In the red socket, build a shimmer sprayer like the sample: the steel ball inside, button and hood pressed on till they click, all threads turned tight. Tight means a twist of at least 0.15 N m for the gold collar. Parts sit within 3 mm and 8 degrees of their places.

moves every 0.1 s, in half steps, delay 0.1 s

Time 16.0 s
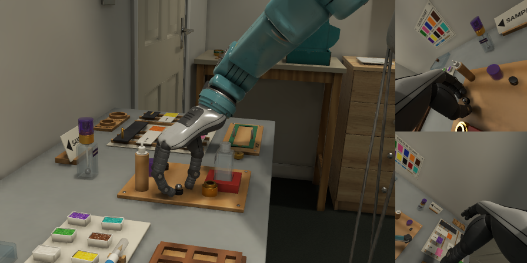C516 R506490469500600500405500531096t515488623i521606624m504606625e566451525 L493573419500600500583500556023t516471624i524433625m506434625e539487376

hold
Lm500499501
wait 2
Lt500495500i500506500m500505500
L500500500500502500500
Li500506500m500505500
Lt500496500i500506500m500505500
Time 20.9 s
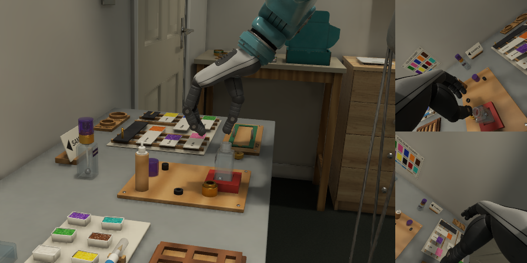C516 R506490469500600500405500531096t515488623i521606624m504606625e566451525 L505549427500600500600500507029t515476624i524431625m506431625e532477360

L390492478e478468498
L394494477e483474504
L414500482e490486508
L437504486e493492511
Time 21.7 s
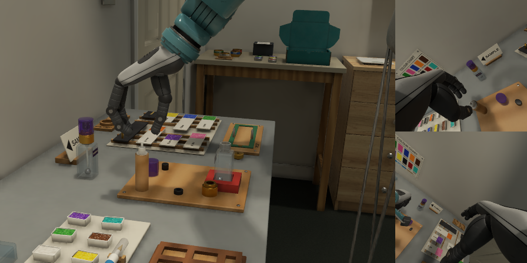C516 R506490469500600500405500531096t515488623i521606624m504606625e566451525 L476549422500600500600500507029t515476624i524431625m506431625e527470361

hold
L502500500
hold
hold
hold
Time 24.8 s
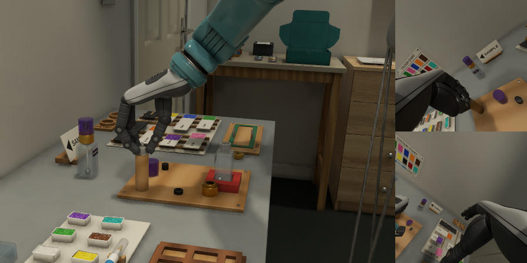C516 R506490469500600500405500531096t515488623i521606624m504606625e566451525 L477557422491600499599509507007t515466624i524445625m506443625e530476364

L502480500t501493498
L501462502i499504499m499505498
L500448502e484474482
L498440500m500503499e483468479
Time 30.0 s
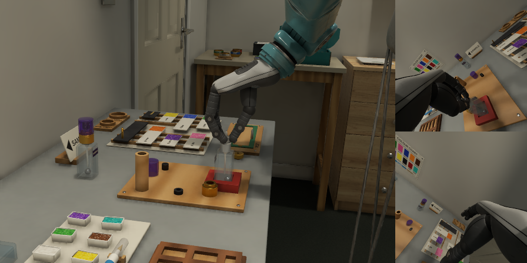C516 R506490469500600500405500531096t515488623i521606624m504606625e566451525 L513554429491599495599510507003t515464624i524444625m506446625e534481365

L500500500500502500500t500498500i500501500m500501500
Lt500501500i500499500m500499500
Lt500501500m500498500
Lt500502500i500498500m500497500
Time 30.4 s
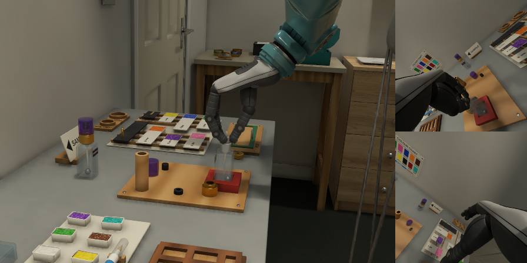C516 R506490469500600500405500531096t515488623i521606624m504606625e566451525 L513554429491599495599510506005t514465624i524443625m506445626e534481365

Lt500503500i500497500m500497500
Lt501506500i500493500m500492500
Lt501511500i500489500m500487500
L500490500t501515500i500485500m500483500
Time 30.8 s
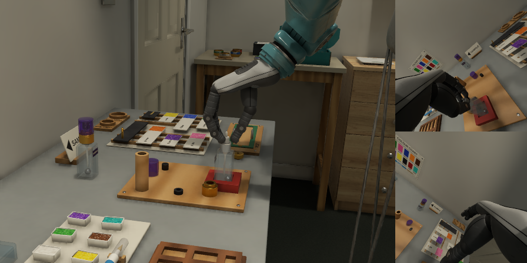C516 R506490469500600500405500531096t515488623i521606624m504606625e566451525 L513554429491599495599510506014t515469624i524439625m506440625e534481365

L500480498t500511500
L499470498500502498500
L497470495500506498500
L490488489501518496500e486474474
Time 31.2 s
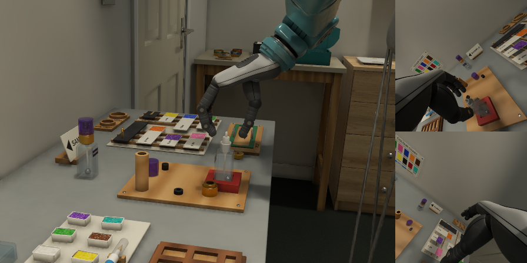C516 R506490469500600500405500531096t515488623i521606624m504606625e566451525 L513549428491599495599509505040t515481624i524426625m506425625e532479363

L484512482500530494500
L482528475500536492500
L482536475502538492500
L484542475504538493500
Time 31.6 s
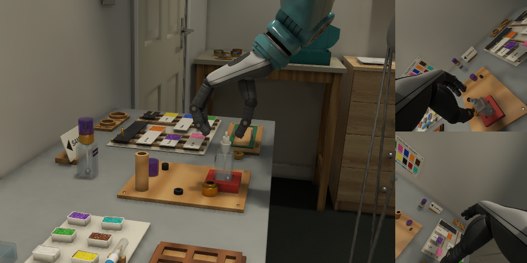C516 R506490469500600500405500531096t515488623i521606624m504606625e566451525 L510552425495600497599505485041t515482624i524425625m506425625e531474354

L484546475504538493500
L485550478504532493500
L488552482503526495500e502500492
L494538490
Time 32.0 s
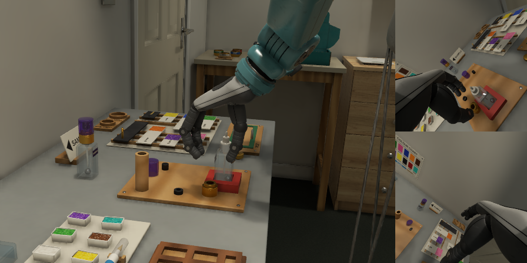C516 R506490469500600500405500531096t515488623i521606624m504606625e566451525 L507560420499600499593501463041t515482624i524425625m506425625e532473350

L497520497500506500500
L500508500
L500504500
hold
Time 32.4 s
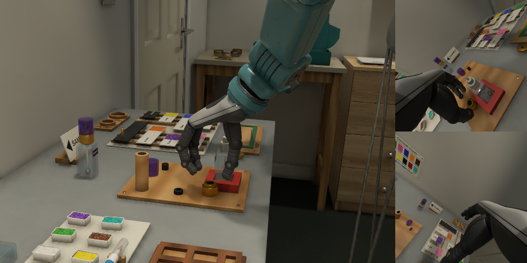C516 R506490469500600500405500531096t515488623i521606624m504606625e566451525 L506566419500600500590500457041t515482624i524425625m506425625e532473350

hold
L500514500t500501500i500498500m501499500
L500528500
L500534500
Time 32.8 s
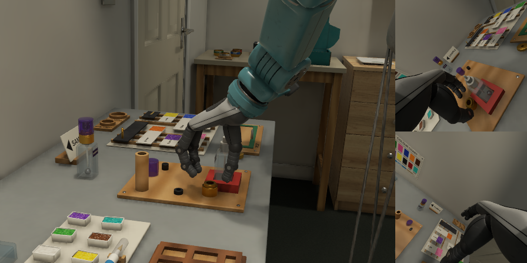C516 R506490469500600500405500531096t515488623i521606624m504606625e566451525 L506568419500600500590500457042t515482624i524424625m506424626e532474350

L500530500m500499500
L500520500
L500510500
L500504500
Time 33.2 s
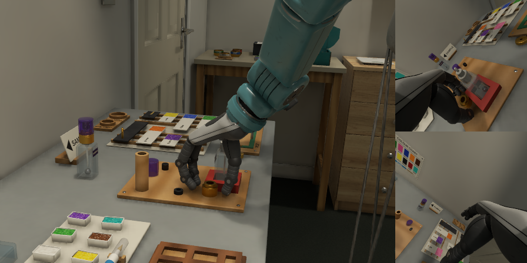C516 R506490469500600500405500531096t515488623i521606624m504606625e566451525 L506573419500600500590500457044t515482624i524423625m507423626e534478353

hold
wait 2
Lt500495500i499505500m500506500
hold
Li500505500
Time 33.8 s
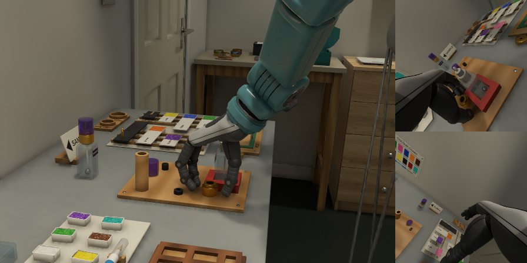C516 R506490469500600500405500531096t515488623i521606624m504606625e566451525 L506573419500600500590500457040t515481624i524426625m507426626e534478353

L500500500500502500500t500496500i500505500m500506500
Lt500496500i500505500m500506500
Li500505500m500506500
Lt500496500i500503500m500506500
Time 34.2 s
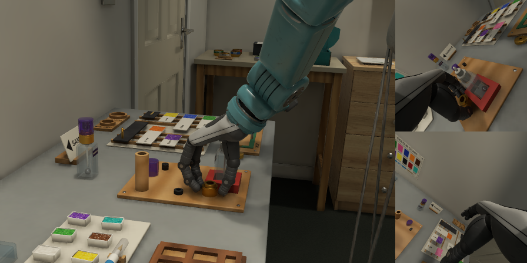C516 R506490469500600500405500531096t515488623i521606624m504606625e566451525 L506573419500600500590500456028t515476624i524431626m507433626e534478353

Lt500496500i500500499m500506500
Lt500496500i500499500m500506500
Lt500496499i500504499m500502498
Lt501488497i499509499m499505497
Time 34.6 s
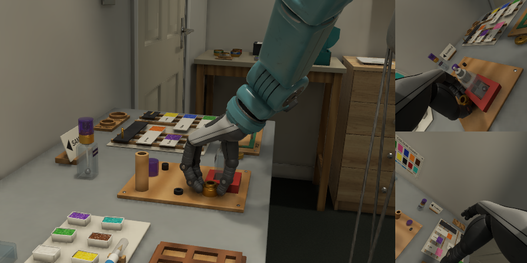C516 R506490469500600500405500531096t515488623i521606624m504606625e566451525 L506573419500600500590500456024t515474625i524431625m507437626e534478353

Lt502480494i499512497m499509495
L502492500m499510495
L502480500t501481494i498511497m500513495
L504456501500498498500t500483495e486474484
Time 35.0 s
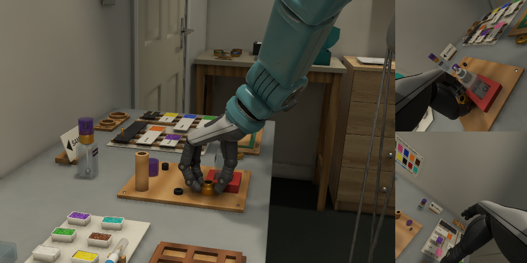C516 R506490469500600500405500531096t515488623i521606624m504606625e566451525 L506572419499600500590500456019t516469624i524435625m506436625e534477352

L505434503500494498500e481464479
L503414505500486500500t500482494e481460479
L502408507500474500500e485468486
L505418512500454500500i499507498e490488508
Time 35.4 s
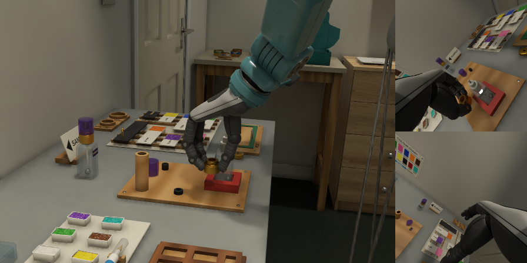C516 R506490469500600500405500531096t515488623i521606624m504606625e566451525 L507558420500600500593500463019t515471624i523437625m507437625e530470348

L509438515500438500500e494510533
L514464520500428500500e498528555
L512482519498426500500e506538567
L512492519498424500500e510540573
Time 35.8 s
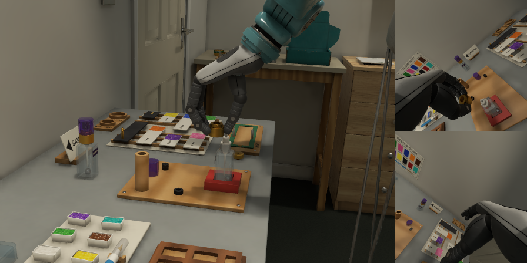C516 R506490469500600500405500531096t515488623i521606624m504606625e566451525 L508547422500600501600500499019t515471624i524437625m507437626e529472354

L512494518498424500500e516538574
L514494518500424502500e518534575
L512494518498428501500
L510500517498436500500
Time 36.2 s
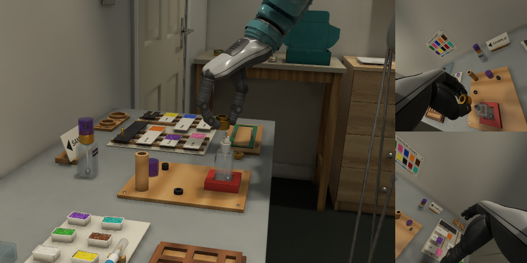C516 R506490469500600500405500531096t515488623i521606624m504606625e566451525 L511545426500600500586500552019t515471624i524437625m507437626e532479368

L509506513500446500500
L506508508500466500500
L503508503500486500500
Lt501484495i499505498m499511495
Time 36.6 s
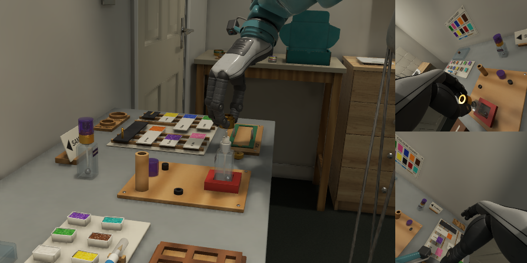C516 R506490469500600500405500531096t515488623i521606624m504606625e566451525 L513546429501600500560500580019t515471624i524437625m507437626e537484379

L498502500500500502500t501487496i500504499m499509496
hold
hold
Lt500487496
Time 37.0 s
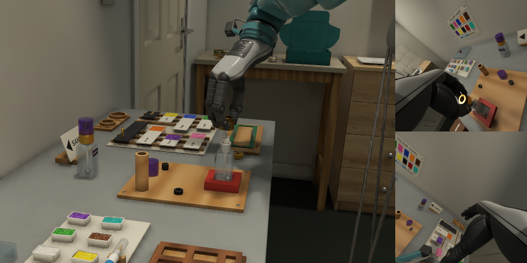C516 R506490469500600500405500531096t515488623i521606624m504606625e566451525 L513547429500600500559501581019t515471624i524436625m506437625e537484379

hold
hold
L500512502496500499500
L501526502492500498500
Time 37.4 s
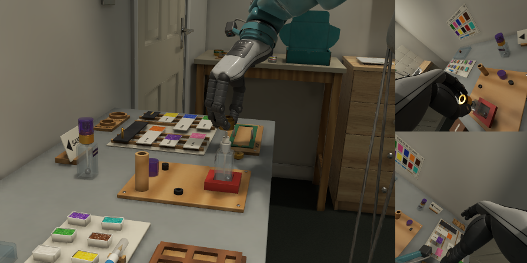C516 R506490469500600500405500531096t515488623i521606624m504606625e566451525 L513547429500600500559501581019t515471624i524436625m506437625e537484379

L501534502
L500534500
L500526498
L500518498
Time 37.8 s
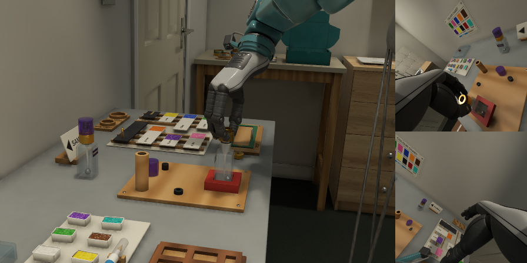C516 R506490469500600500405500531096t515488623i521606624m504606625e566451525 L513553429501600496559503581019t515471624i524436625m506437625e539486383

L500508500
L500504502500506500500
L500502500500530500500t501486496i499505499e488492482
L500502498500558500500
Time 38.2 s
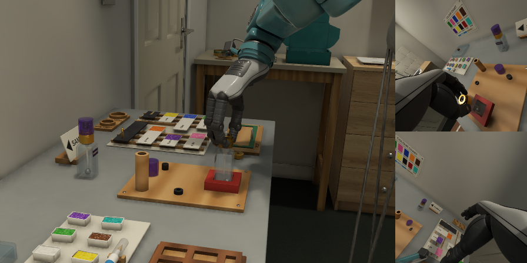C516 R506490469500600500405500531096t515488623i521606624m504606625e566451525 L513555429500600496562503578019t515471624i524436625m506437625e539486382

L500502498500588500500t501484496i498506499m500510496
L500502498500606500500t501482495i498507498m500511496e466466423
L500502498500614500500t501481494m500512495
L500502498500616500500e465446419
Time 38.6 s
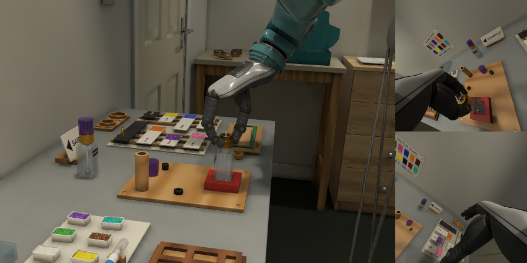C516 R506490469500600500405500531096t515488623i521606624m504606625e566451525 L512555429497600496596503526019t515471624i523437625m506437625e532479367

L502502499500616500500
L500502498500616500500e472436433
L500502498500616498500
L500502498500616498500e473430466
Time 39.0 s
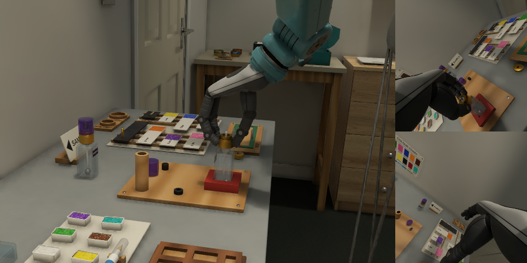C516 R506490469500600500405500531096t515488623i521606624m504606625e566451525 L513555429495600499585504447018t515471624i523437625m506437625e527467354

L500502498500616498500
L500502498500616498500
L500502500500614498500
L498502500500614500500
